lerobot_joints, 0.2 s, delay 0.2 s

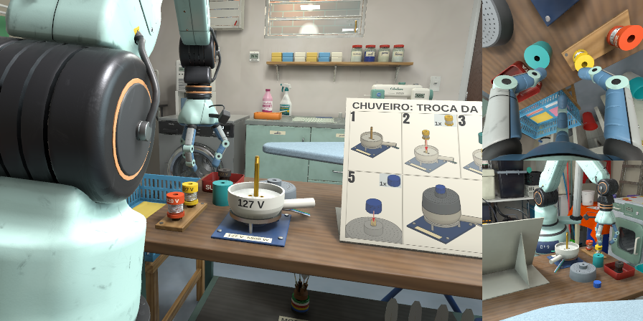R joints -31 21 102 -7 48 -103, 404 243 906, 1 0 -100, -74 67 -1, 57, tips 0 -37 146, 32 18 146, -32 18 146. Torso joints 208. Base. Camera -176 -263 1079, 81 54 -21, 56 -83 2
{"j1.pos": -30.5, "j2.pos": 20.7, "j3.pos": 102.0, "j4.pos": -7.4, "j5.pos": 48.3, "j6.pos": -102.9, "grip.pos": 40, "thumb_x.pos": 0.0, "thumb_y.pos": -36.7, "thumb_z.pos": 146.3, "index_x.pos": 31.6, "index_y.pos": 18.0, "index_z.pos": 146.1, "middle_x.pos": -31.8, "middle_y.pos": 17.9, "middle_z.pos": 146.4, "t1.pos": 207.6, "forward.pos": 0.0, "left.pos": 0.0, "turn_left.pos": 0.0}

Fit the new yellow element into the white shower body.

{"j1.pos": -32.1, "j2.pos": 17.1, "j3.pos": 110.6, "j4.pos": -8.1, "j5.pos": 43.9, "j6.pos": -100.4, "grip.pos": 40, "thumb_x.pos": 0.0, "thumb_y.pos": -36.8, "thumb_z.pos": 146.2, "index_x.pos": 31.8, "index_y.pos": 18.0, "index_z.pos": 146.0, "middle_x.pos": -31.8, "middle_y.pos": 18.5, "middle_z.pos": 145.9, "t1.pos": 207.6, "forward.pos": 0.0, "left.pos": 0.1, "turn_left.pos": 0.0}
